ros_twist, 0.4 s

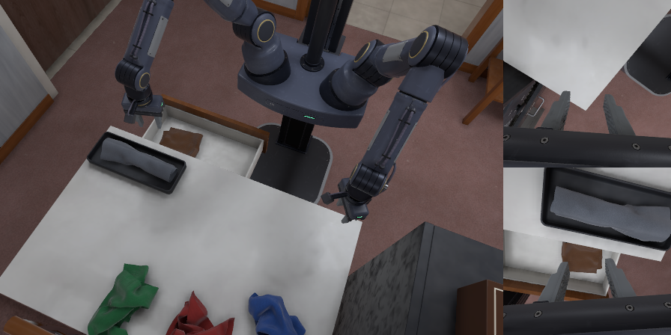R 444 -402 985, -1 0 -100, 28 -96 0, 47. L 484 255 952, 0 0 -100, -87 -50 0, 44. Base. Camera 959 98 1940, -45 -13 -88, -36 93 5

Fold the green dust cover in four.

right_twist: {linear: {x: 0.071, y: 0.011, z: 0.011}, angular: {x: 0.00, y: -0.01, z: -0.23}}
right_gripper: {position: 0.050}
left_twist: {linear: {x: 0.001, y: 0.000, z: -0.001}, angular: {x: 0.00, y: 0.00, z: 0.00}}
left_gripper: {position: 0.044}
cmd_vel: {linear: {x: 0.000, y: 0.000}, angular: {z: 0.000}}
